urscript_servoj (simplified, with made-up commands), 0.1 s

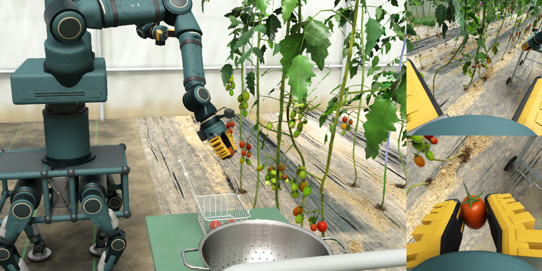R joints -15 85 -59 107 157 32 76, 544 -398 626, 46 -35 -82, -64 -77 -4, 22. L joints 52 38 0 97 65 86 28, 485 421 908, 56 -82 -7, -83 -56 -4, 87. Torso joints 18. Camera 168 -1842 1126, 19 94 -29, 98 -20 2
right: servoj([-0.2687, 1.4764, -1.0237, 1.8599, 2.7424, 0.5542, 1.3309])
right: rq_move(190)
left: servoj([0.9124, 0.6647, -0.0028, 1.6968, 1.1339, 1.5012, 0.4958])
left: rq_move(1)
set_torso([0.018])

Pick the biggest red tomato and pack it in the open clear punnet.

right: servoj([-0.2255, 1.4669, -1.0768, 1.8573, 2.7060, 0.5047, 1.4178])
right: rq_move(210)
left: servoj([0.9113, 0.6582, -0.0024, 1.6995, 1.1344, 1.5014, 0.4996])
set_torso([0.015])
